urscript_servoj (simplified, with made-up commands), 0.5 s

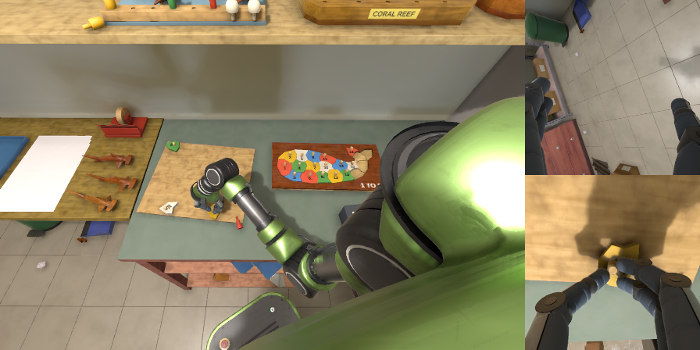R joints -11 4 104 29 -81 133, 510 -81 42, 0 -1 -100, -49 -87 1, 7, tips 0 -12 146, 12 13 147, -12 11 147. L joints 85 -12 113 0 -108 -64, 189 526 2, 59 14 -80, -72 -36 -60, 126, tips 0 75 145, 12 -74 147, -12 -74 147. Torso joints 625. Base. Head -32 56. Camera 92 -37 819, 47 -30 -83, -53 -85 0
right: servoj([-0.1990, 0.0730, 1.8135, 0.5091, -1.4093, 2.3277])
right: rq_move(241)
right: set_thumb([0.000, -0.012, 0.146])
right: set_index([0.012, 0.013, 0.147])
right: set_middle([-0.012, 0.011, 0.147])
left: servoj([1.4833, -0.2121, 1.9782, 0.0018, -1.8913, -1.1099])
left: rq_move(0)
left: set_thumb([0.000, 0.075, 0.145])
left: set_index([0.012, -0.074, 0.147])
left: set_middle([-0.012, -0.074, 0.147])
set_torso([0.625])
set_base([0.000, 0.000, 0.0000])
set_head([-0.5571, 0.9767])

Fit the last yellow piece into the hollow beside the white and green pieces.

right: servoj([-0.1986, 0.0712, 1.8063, 0.5100, -1.4015, 2.3225])
right: rq_move(255)
right: set_thumb([0.000, -0.008, 0.145])
right: set_index([0.012, 0.010, 0.145])
right: set_middle([-0.012, 0.007, 0.145])
set_base([0.000, 0.000, -0.0002])
